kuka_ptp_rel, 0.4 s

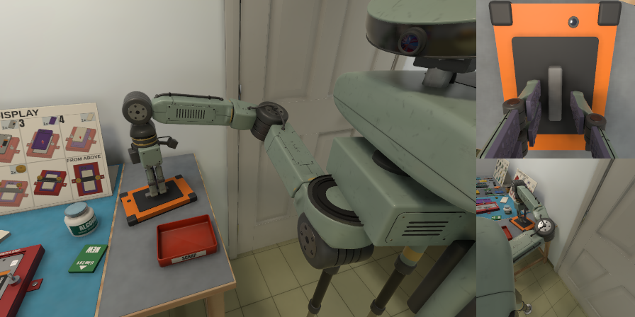R joints 80 107 -78 96 108 -100 -13, 663 -252 59, 0 0 -100, 52 -85 0, 33. Torso joints 527. Base. Camera 428 306 495, -3 -85 -52, -100 2 1

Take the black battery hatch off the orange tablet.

PTP_REL {A1 0.19, A2 -0.65, A3 -1.20, A4 0.94, A5 -0.73, A6 1.30, A7 0.26}
GRIP(6.5)
